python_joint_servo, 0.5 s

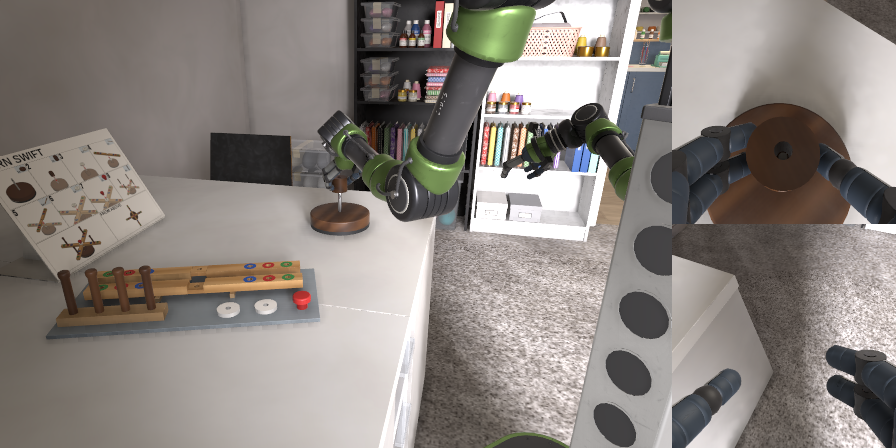R joints 31 -16 126 51 -82 63, 482 -330 146, 68 -18 -71, -26 -97 0, 59, tips 0 -39 145, 12 37 146, -12 37 146. L joints -4 19 85 43 -71 71, 718 103 127, 65 -5 -76, -10 -100 -2, 35, tips 0 26 145, 12 -26 146, -12 -26 147. Torso joints 588. Base. Camera -390 728 511, 81 -45 -37, -49 -87 -1
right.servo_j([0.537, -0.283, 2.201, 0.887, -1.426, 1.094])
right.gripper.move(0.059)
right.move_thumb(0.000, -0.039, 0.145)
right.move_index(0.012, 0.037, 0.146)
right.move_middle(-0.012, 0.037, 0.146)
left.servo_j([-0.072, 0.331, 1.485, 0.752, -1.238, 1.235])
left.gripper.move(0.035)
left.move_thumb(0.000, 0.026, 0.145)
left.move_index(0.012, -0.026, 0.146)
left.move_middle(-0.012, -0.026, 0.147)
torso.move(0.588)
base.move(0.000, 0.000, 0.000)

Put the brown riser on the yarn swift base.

right.servo_j([0.537, -0.283, 2.199, 0.888, -1.425, 1.093])
right.gripper.move(0.060)
right.move_index(0.012, 0.038, 0.146)
right.move_middle(-0.012, 0.038, 0.146)
left.servo_j([-0.071, 0.323, 1.318, 0.803, -1.113, 1.100])
left.gripper.move(0.020)
left.move_thumb(0.000, 0.024, 0.145)
left.move_index(0.012, -0.023, 0.146)
left.move_middle(-0.012, -0.023, 0.147)
